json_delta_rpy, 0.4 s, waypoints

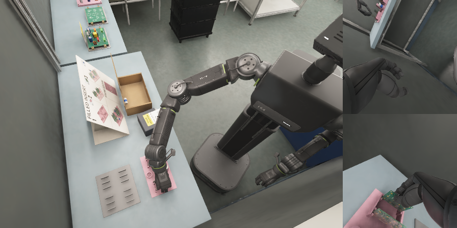R 593 -197 935, 3 9 -100, 51 85 9, 0, tips 13 33 104, 18 42 105, 3 44 105, -11 44 102, -23 40 92. L 224 187 818, 10 26 -96, -81 58 7, 28, tips 12 -19 105, 19 -59 105, 6 -60 105, -8 -33 55, -18 -33 50. Base. Camera 728 -132 1839, -43 -28 -86, -63 77 7

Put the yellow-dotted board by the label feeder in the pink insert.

{"right": {"position": {"x": 0.1, "y": 0.2, "z": -18.6}, "rotation": {"roll": 0.1, "pitch": -0.2, "yaw": -0.1}, "thumb": {"thumb_x": 1.0, "thumb_y": 10.0, "thumb_z": -3.0}, "index": {"index_x": -1.2, "index_y": -7.4, "index_z": -2.6}, "middle": {"middle_x": 1.0, "middle_y": -2.0, "middle_z": -1.0}, "ring": {"ring_x": 0.8, "ring_y": -0.8, "ring_z": -0.8}, "little": {"little_x": 0.1, "little_y": 0.0, "little_z": 0.0}}, "left": {"position": {"x": 0.1, "y": 0.2, "z": -0.1}, "grip": 0.33, "thumb": {"thumb_x": -0.2, "thumb_y": -0.1, "thumb_z": 0.0}, "index": {"index_x": 0.0, "index_y": 0.3, "index_z": 0.0}, "ring": {"ring_x": 0.0, "ring_y": 0.1, "ring_z": -0.1}, "little": {"little_x": 0.1, "little_y": 0.0, "little_z": -0.6}}, "base": {"forward": -0.1, "left": 0.3, "turn_left": 0.0}}
